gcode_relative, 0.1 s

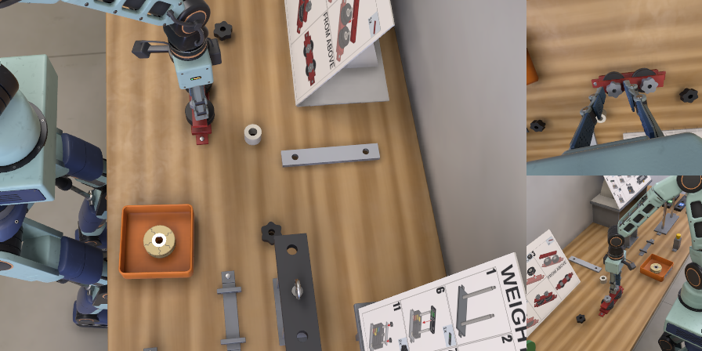R 375 67 74, 1 -1 -100, -14 99 -1, 43. Base. Camera 426 -569 1183, 5 39 -92, 100 -10 1

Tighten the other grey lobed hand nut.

G91 G1 X0.0 Y0.0 Z0.0 A0.0 B0.0 C0.3 S21.9
